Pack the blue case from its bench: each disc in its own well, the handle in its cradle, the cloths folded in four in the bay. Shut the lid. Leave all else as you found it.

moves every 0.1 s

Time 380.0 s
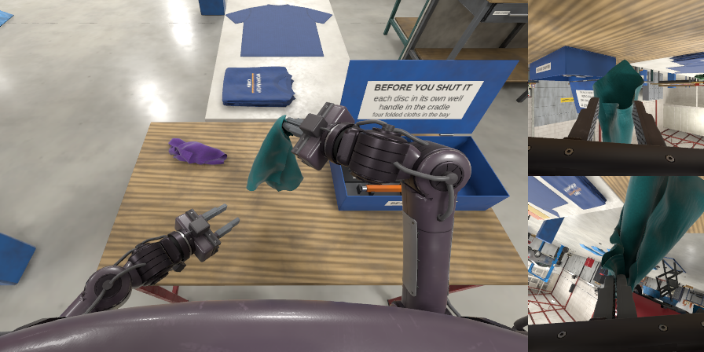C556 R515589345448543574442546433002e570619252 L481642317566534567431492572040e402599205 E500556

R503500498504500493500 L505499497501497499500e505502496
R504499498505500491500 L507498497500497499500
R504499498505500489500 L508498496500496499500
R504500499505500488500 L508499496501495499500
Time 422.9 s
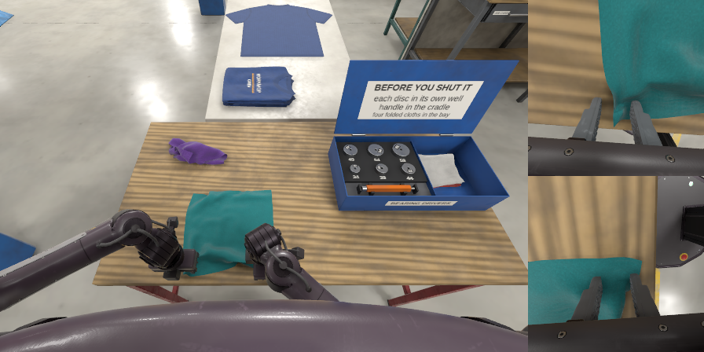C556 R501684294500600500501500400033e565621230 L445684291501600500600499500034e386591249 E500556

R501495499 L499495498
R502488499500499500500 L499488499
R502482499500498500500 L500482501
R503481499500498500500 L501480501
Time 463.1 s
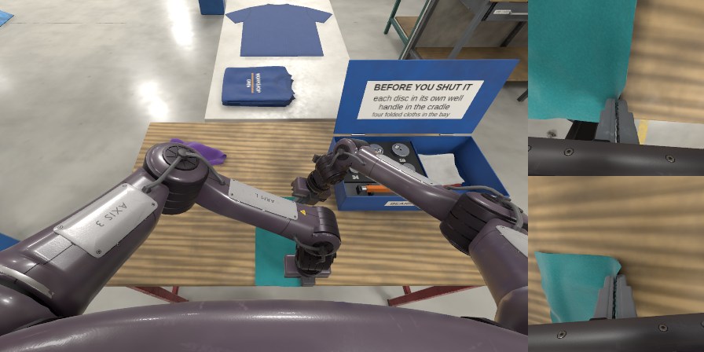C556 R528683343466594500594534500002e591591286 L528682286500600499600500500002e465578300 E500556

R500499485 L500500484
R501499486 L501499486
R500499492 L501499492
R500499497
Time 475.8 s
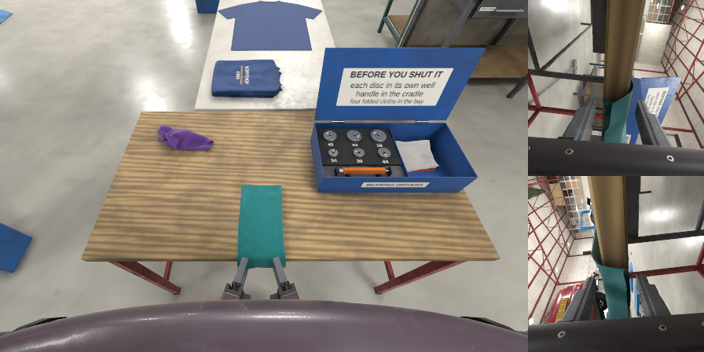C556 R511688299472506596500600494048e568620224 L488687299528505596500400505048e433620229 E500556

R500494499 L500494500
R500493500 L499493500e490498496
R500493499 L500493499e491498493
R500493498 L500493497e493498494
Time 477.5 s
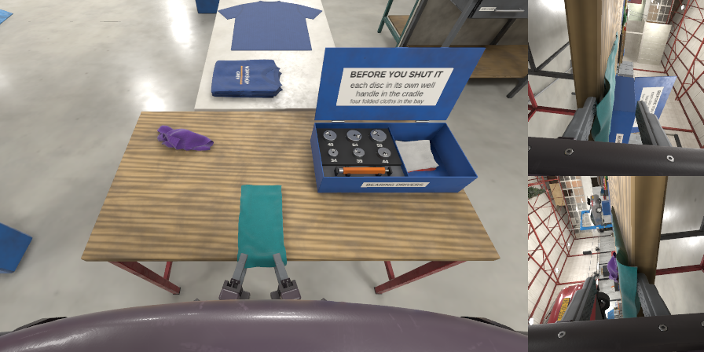C556 R510679299472506596500600494048e576618224 L488679299528505596500400505048e424618225 E500556

R500499500501500500492 L500499501500500500492
R500499501501500500484 L500499501500500500484
R500500501500500500500 L500500501
R500502501500500500476 L500502501501500500482
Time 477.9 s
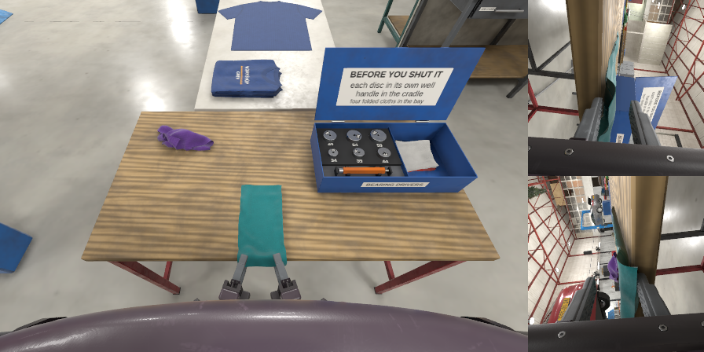C556 R511679300472505596500600494045e576618224 L488679300528505596500400506026e424618225 E500556

R500504501 L500503501
R500504501500500500478 L501504501500500500492
R500504501 L501505501
R500505500500500500484 L501505501500500500484
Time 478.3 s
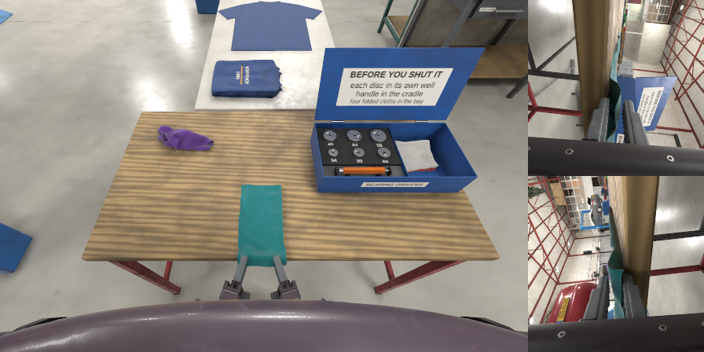C556 R511681300472505596500600495009e575619224 L488681300528505596500400505009e426618225 E500556

R500505501 L500506501
R500504501 L500504501
R500505500 L500506501
R500505501 L501505501
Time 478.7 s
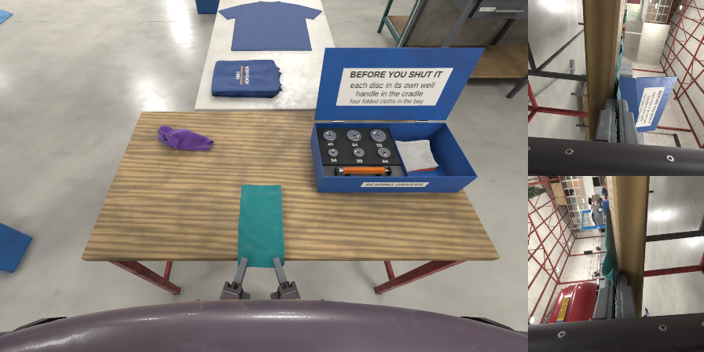C556 R511683300472505596500600495002e572619224 L488683300527504596500400504002e428619225 E500556

R500505501 L500506501
R500506500 L500506501
hold
R500507501
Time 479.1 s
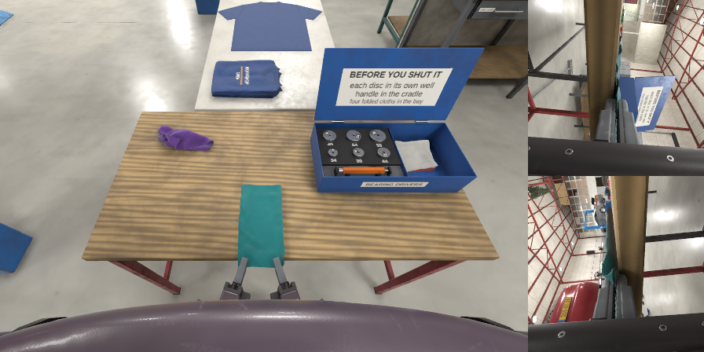C556 R510683300472503596500600497002e570620225 L488683300527502596500400503002e430619225 E500556

hold
hold
R500500502496500500500 L501500502496500500500
R500493503495500500500 L500493503495500500500
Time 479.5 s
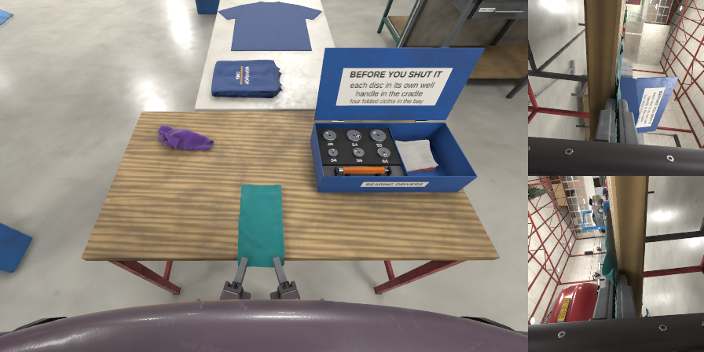C556 R511683300472506596500600494002e572619224 L488683300527506596500400506002e428619225 E500556

R500484505496500500500 L500484505496500500500
R500477507497500500500 L500477507498500500500
R499477508497499500500 L501476509498501500500
R500478508497499500500 L501478508497501500500
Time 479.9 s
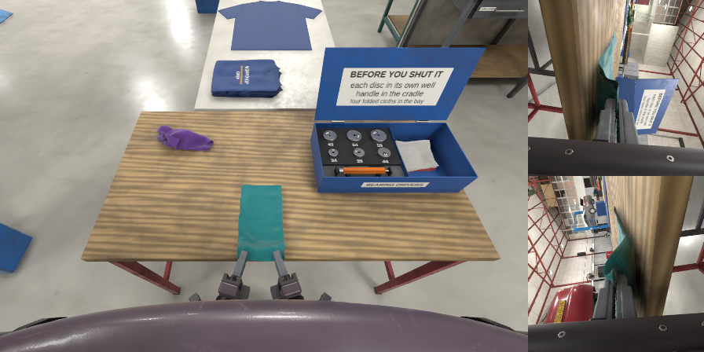C556 R510674302472511595500599489002e582617225 L488674302528510596500401511002e418616226 E500556

R500476512497500500500 L500476512496500500500
R500474515496500500500 L500474515496500500500
R500474517496500500500 L500474517496500500500
R500474517496500501500 L499474518496500500500
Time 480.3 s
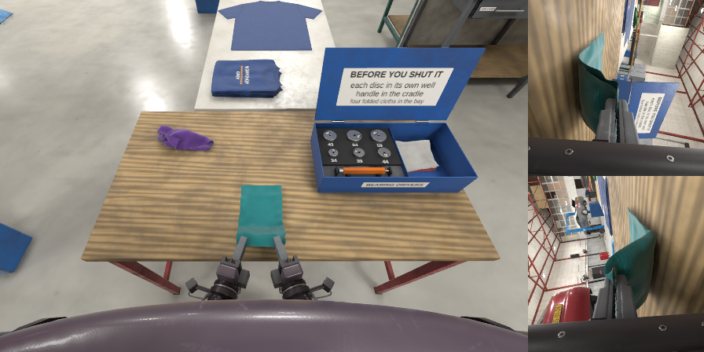C556 R510663309472517595500599483002e591614228 L488663310527516595500401517002e409612229 E500556

R500474517496500501500e514494512 L500473518496500500500
R500473518496500500500 L500473517496500500500
R500474517496500500500 L500474517496500500500e488493513
R501473517496500500500 L500474517496500500500
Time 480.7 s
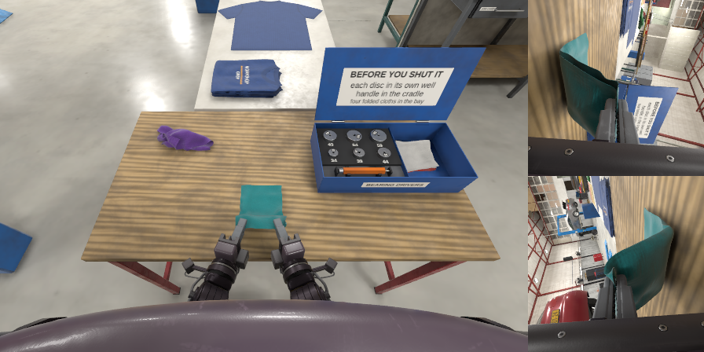C556 R510651317472523593500597476002e596611233 L488651318527523594500403523002e403609234 E500556

R500474518496500500500 L500474518497500500500
R500474519497500500500 L500474519497500500500
R500474519498500500500 L500474519497500500500
R500474519498500500500 L500475519498500500500
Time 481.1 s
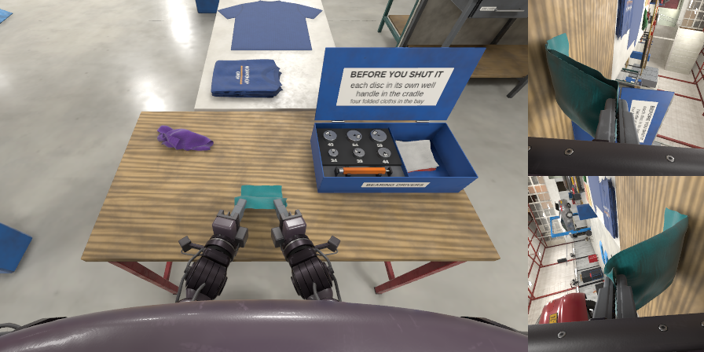C556 R510640326472527592500596472002e599610237 L488639326527527592500404528002e400607238 E500556

R500475519498500500500 L500475520498500500500
R500475520498500500500 L500474520498500500500
R500475520498500500500 L500475519498500500500
R500475519498500500500 L500475519498500500500
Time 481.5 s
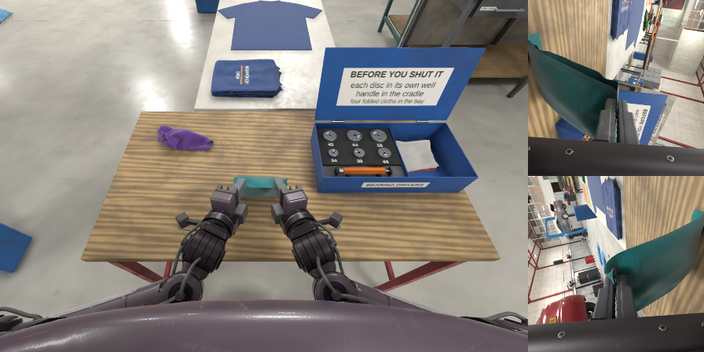C556 R510629335472530591500595469002e599609242 L488629336527530592500405531002e399605243 E500556

R500474519498500500500e501497518 L500474519498500500500
R500474519498500500500 L500474519498500500500
R501473518498500500500 L500474518498501500500
R500473516498500500500 L500472516e497493517
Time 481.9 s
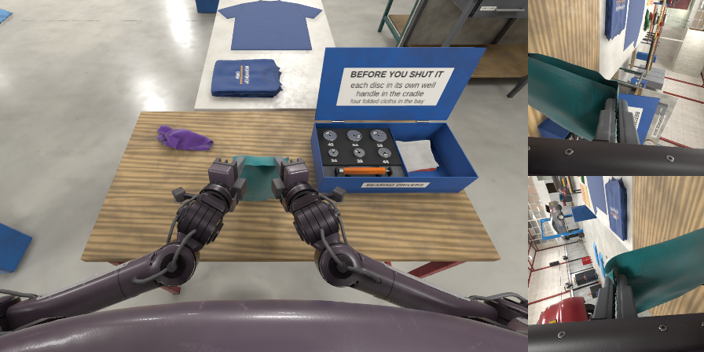C556 R510617344472533590500594466002e600608249 L488617344528532591500406534002e398603249 E500556

R500471514 L500471514499500500500e498494517
R500470513 L500470513
R500469512 L500469512
R500469511 L500468511
